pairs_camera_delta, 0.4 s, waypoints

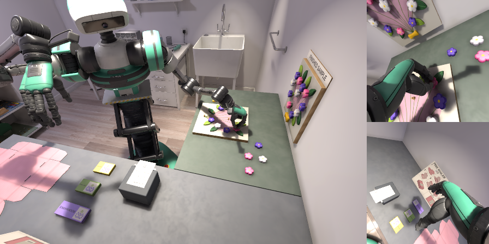R -360 -37 506, 7 76 65, 19 63 -75, 96, tips 15 -12 123, 21 106 124, 4 106 125, -13 107 122, -28 104 102. L 281 19 891, 5 76 65, -99 12 -6, 4, tips 15 -37 124, 23 -56 125, 6 -56 125, -10 -40 66, -21 -39 60. Base. Camera 667, -7 -76 -65

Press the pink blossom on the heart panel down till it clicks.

R: position x=+1 y=+0 z=+0 rotation rx=+0.0 ry=+0.0 rz=+0.0 | L: position x=+0 y=+10 z=+10 rotation rx=+0.1 ry=+0.0 rz=+0.1 grip=+3 thumb thumb_x=-1 thumb_y=+1 thumb_z=+1 index index_x=+0 index_y=-2 index_z=+0 middle middle_x=+0 middle_y=-2 middle_z=+1 ring ring_x=+0 ring_y=+0 ring_z=+0 little little_x=+0 little_y=+0 little_z=+0 | base forward=+0 left=+0 turn_left=+0.0
